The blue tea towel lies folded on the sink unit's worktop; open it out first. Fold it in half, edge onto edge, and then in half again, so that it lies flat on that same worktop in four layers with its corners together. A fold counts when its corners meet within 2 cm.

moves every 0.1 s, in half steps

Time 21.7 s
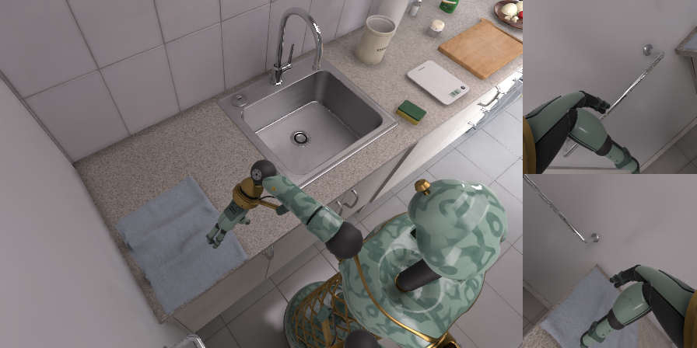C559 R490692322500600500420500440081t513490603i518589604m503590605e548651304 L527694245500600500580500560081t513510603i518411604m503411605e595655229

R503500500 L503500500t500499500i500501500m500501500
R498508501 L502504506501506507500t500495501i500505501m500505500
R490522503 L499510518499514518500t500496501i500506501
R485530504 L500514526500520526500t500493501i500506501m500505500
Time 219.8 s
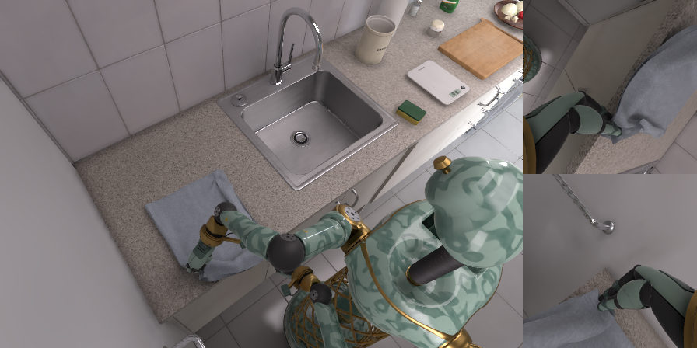C559 R469724309492599491432488428000t513533606i518543606m503541606e520656300 L519733326451490586520402500000t513466606i517454606m504458607e565709239

R485468565493504508500 L498484497489512529500
R483470566493502508500 L499484498489512529500
R485472562493502508500 L500486497489512529500
R492482539 L502492496
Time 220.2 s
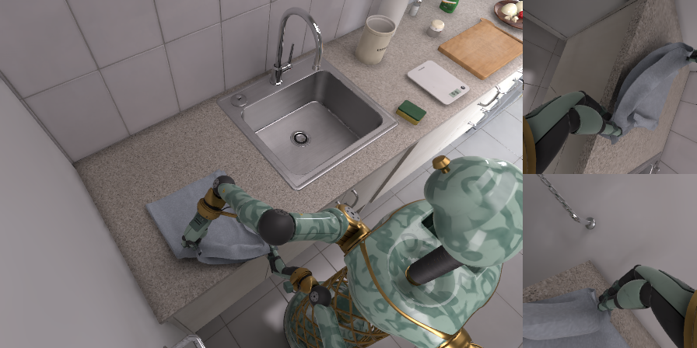C559 R464717323486598485431480430000t512533606i518543606m503541606e516654312 L518729326461488591541409505000t513466606i517454606m504458607e564707238

L503496498498502504500
hold
R505500496
R504500499
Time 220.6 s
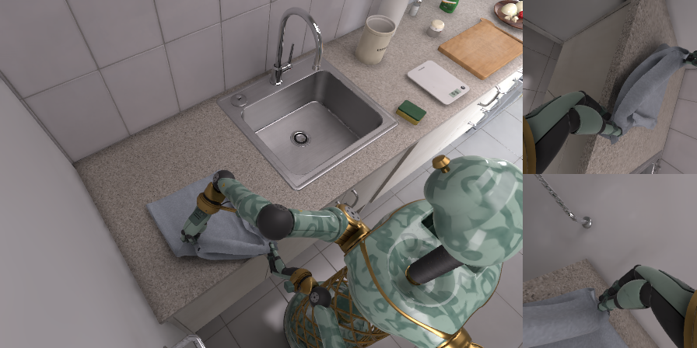C559 R464716325486598485431480431000t512533606i518543606m503541606e516653313 L518729326463488592542410505000t513466606i517454606m504458607e564706237

hold
hold
hold
hold
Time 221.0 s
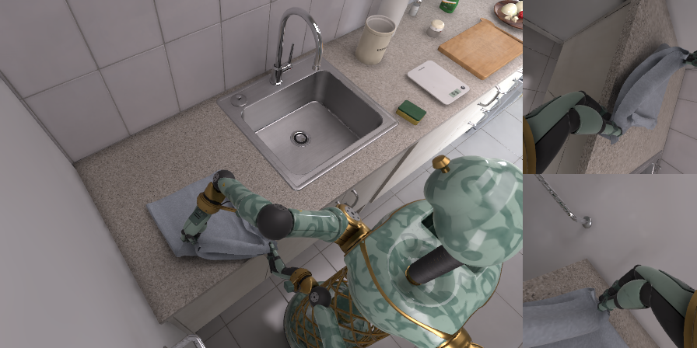C559 R464716325486598485431480431000t512533606i518543606m503541606e515653313 L518729326462488592542409505000t513466606i517454606m504458607e564706238

hold
hold
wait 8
R506486521495502504500 L499486498495504514500
R509472544492504509500 L495472496492508526500
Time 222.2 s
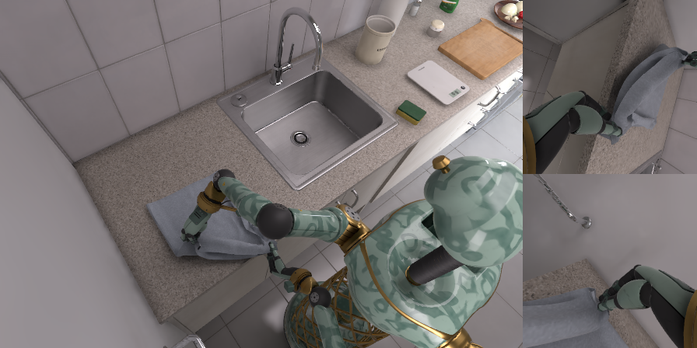C559 R464715326485598484431478431000t512533606i518543606m503541606e515653315 L517728325464488592546411506000t513466606i517454606m504458607e564706237

R509468554490506510500 L495466496492510529500
R509468554490506510500 L494466495494510528500
R509468551490504510500 L494466495494510528500
R510468548491504512500 L492464493493510531500
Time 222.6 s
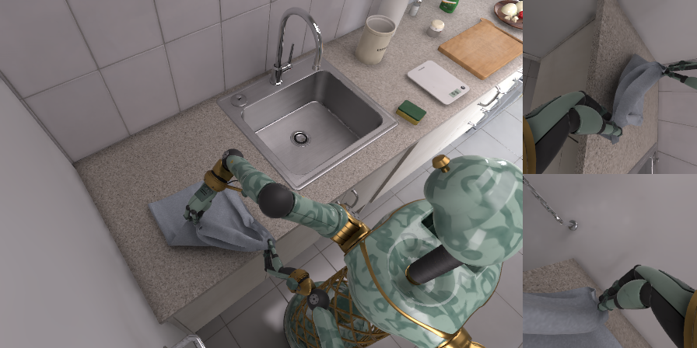C559 R465708338476594477430467436000t512533606i518543606m503541606e516650325 L515720325474487596564423506000t514466606i517454606m504458607e563702235

R508466547493506511500 L492460493493510531500
R510462545490506510500 L494456495492508529500
R513456543490506513500 L492446496489508529500
R514452540489506516500 L492436496488506530500
